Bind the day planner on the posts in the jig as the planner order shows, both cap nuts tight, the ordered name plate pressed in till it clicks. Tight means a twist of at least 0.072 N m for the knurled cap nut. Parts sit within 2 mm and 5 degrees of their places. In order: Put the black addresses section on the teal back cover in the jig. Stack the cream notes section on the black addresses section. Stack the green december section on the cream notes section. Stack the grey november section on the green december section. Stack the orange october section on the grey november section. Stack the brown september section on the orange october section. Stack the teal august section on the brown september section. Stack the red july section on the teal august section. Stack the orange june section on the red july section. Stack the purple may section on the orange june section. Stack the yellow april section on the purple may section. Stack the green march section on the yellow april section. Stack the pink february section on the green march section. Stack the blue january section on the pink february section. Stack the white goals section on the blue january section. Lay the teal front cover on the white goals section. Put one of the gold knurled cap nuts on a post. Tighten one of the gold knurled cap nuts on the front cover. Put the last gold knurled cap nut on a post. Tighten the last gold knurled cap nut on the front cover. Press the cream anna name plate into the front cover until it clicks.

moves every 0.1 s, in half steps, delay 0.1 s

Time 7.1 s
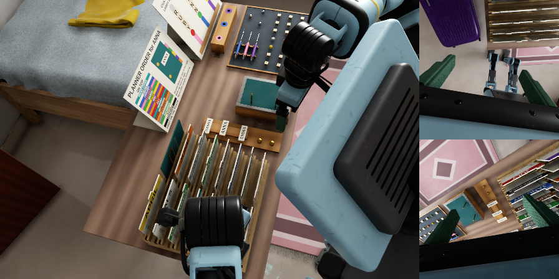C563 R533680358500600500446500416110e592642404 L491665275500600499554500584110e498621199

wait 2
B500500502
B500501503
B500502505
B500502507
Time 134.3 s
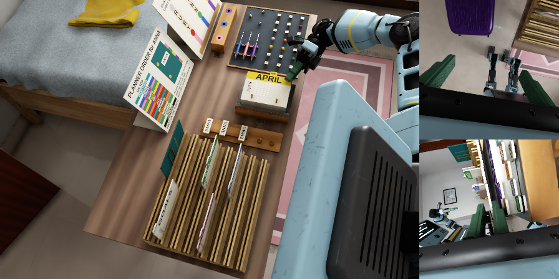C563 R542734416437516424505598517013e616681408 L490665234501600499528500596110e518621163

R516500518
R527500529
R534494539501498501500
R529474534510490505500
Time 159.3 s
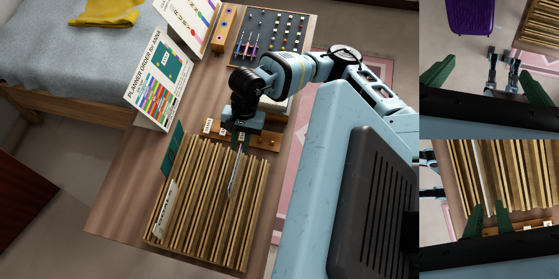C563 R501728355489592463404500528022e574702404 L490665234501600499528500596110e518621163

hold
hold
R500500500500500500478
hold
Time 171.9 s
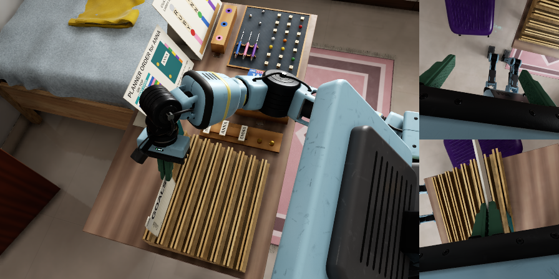C563 R455700326489592462404500528002e525682371 L490665234501600499528500596110e518621163

R526460525485514492500
R544466538476522486500
R560492556468528483500
R571520567465532480500
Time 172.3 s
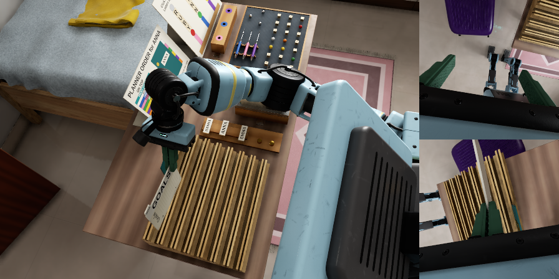C563 R460693331490588454408509537002e529682377 L490665234501600500528500596110e518621163

R578540575464532479500
R582546576462532480500
R581548578462532480500
R579548579462532480500
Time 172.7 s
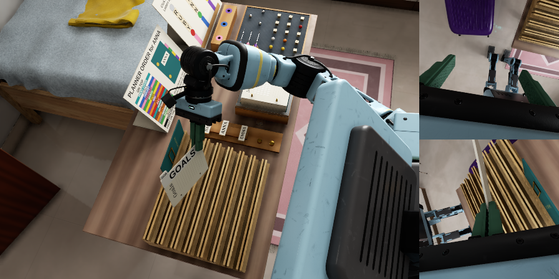C563 R476700346488575435421532552002e549696394 L490665234501600500528500596110e518621163

R578548578464532479500
R579550579465534480500
R579546579464534482500
R579540582464532482500
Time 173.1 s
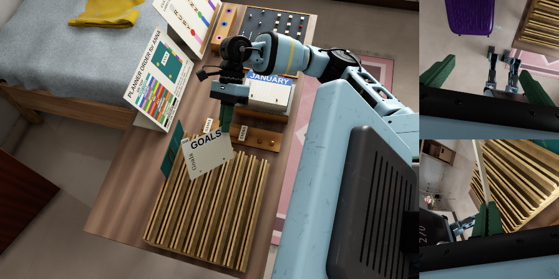C563 R493710362479558421442557558002e577704404 L490665234501600500528500596110e518621163

R579532585465532480500
R582522588465532480500
R586514589464532482500
R586508589462532480500
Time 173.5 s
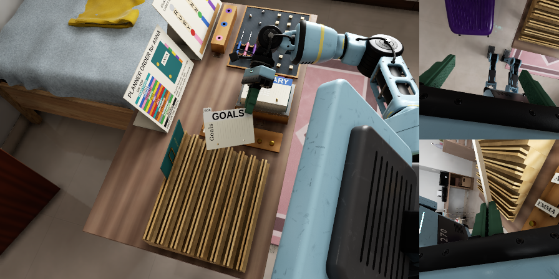C563 R510717380466540415465578551002e603697408 L490665234501600500528500596110e518621163

R585506591464532479500e545380499 Le499500501
R582506590465532480500e526400492
R580508592467534482500e517438492
R579512585468530483500e509468495
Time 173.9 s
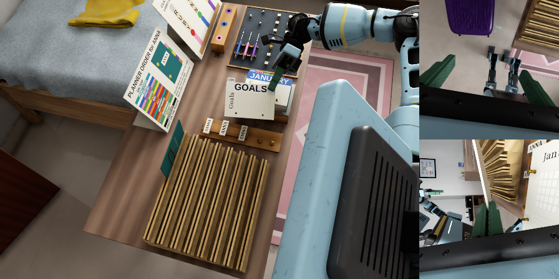C563 R528718400450524417488593534002e615673408 L490665234501600499528500596110e518621163

R563518567472522488500
R542526545480516491500
R522526521489508494500
R508522506
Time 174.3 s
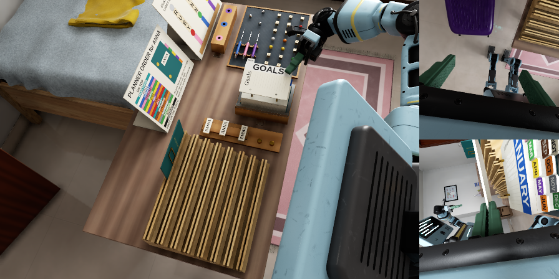C563 R541721415437515424503599517002e616670407 L490665234501600499528500596110e518621163

hold
R499504499499500501500
hold
hold
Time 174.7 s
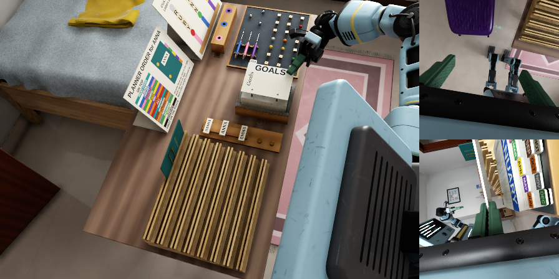C563 R542724416436514424504599515002e616673408 L490665234501600499528500596110e518621163

R500504500
R499510499
R500516497
R500520497
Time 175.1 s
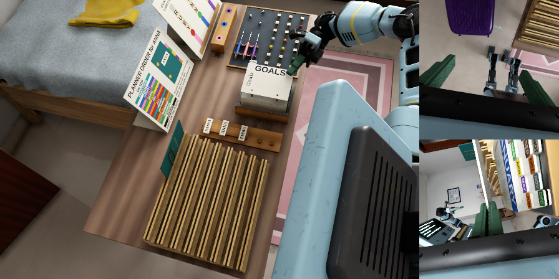C563 R542725416436514424504599514002e616674408 L490665234500600499528500596110e518621163

R499520499
R500518500
R500516500
R500514500
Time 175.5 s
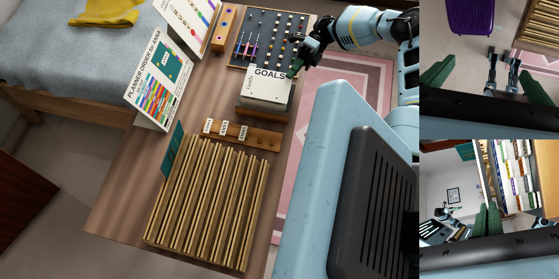C563 R542729415436514424504599514002e616677408 L490665234501600499528500596110e518621163

R500510500
R500508500
hold
hold
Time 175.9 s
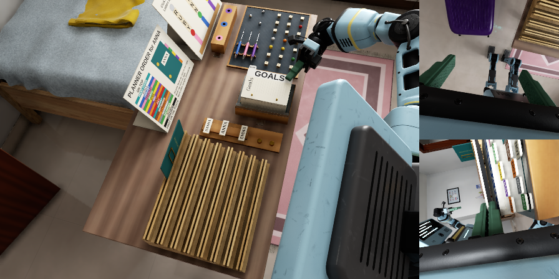C563 R542731415436513424504599514002e615679408 L490665234501600499528500596110e518621163

hold
R499498499504498499511
R499496499506498497500
R499498499504500499500
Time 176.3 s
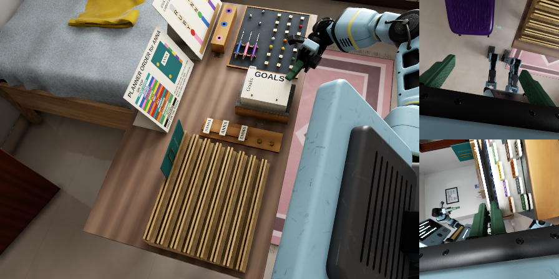C563 R542731415437515424504599516012e615679408 L490665234500600499528500596110e518621163

R500502500
hold
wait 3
R508502509
R516502518
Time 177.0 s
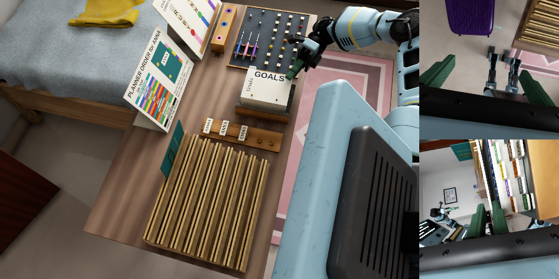C563 R542731415437516424504598517013e615678408 L490665234501600499528500596110e518621163

R529502534
R538496544503498500500
R531474536510490505500
R513448520518484511509
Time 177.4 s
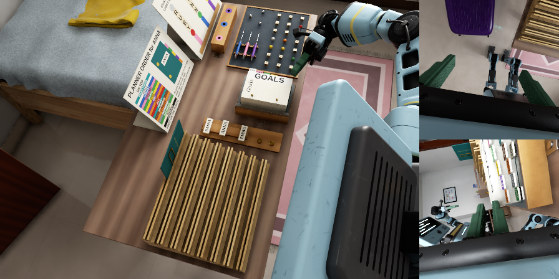C563 R548730422438517423504598519013e615680408 L490665234501600499528500596110e518621163

R483426494528474515500
R457418472535468517500
R432426454538464520500
R420440444538464520500
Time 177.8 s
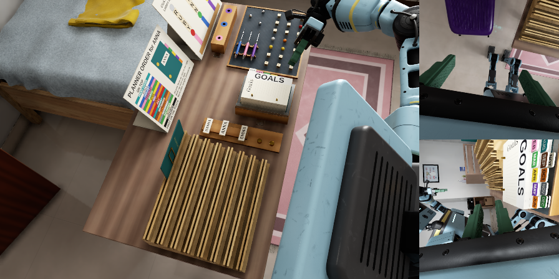C563 R543715420452528417487591538022e615676408 L490665234500600499528500596110e518621163

R418452445533466518500
R425458452529470517500
R428464455529472517500
R425462452531472515500
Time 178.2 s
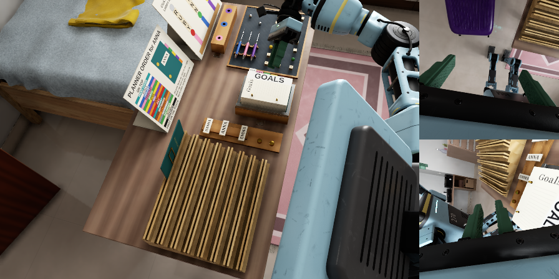C563 R527705409468543416464577553022e608689409 L490665234500600499528501596110e518621163

R421462451531472515500
R413468448533470518500
R403476440536466521500e384492488
R396484436539464521500e390466485
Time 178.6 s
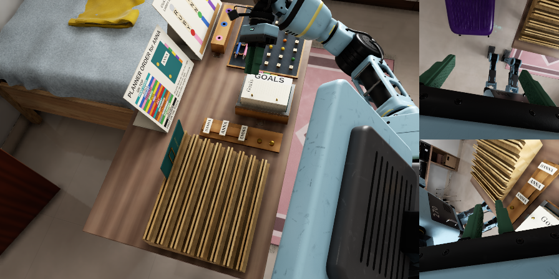C563 R509698398479559422443557558022e586696408 L490665234500600499528501596110e518621163

R393492436539464521500e400448481
R392500437539464521500e405444474
R392502440539464521500e399448463
R390502441539464521500
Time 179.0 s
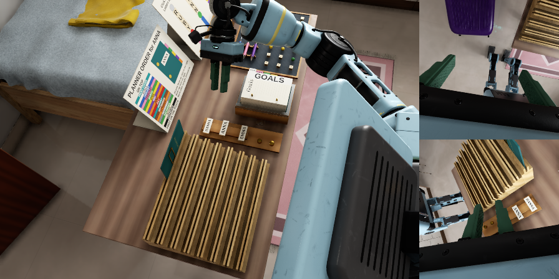C563 R486696384489577437420531552022e563687403 L490665234501600499528501596110e518621163

R389502440537464522500
R399508444535468520500
R415510453531474518500
R443514471521482513500
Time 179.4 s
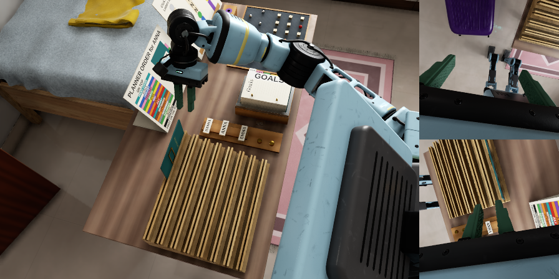C563 R464697372491590457406507534022e541678390 L490665234500600499528500596110e518621163

R469514485510490507500
R489512497503496503500
hold
hold
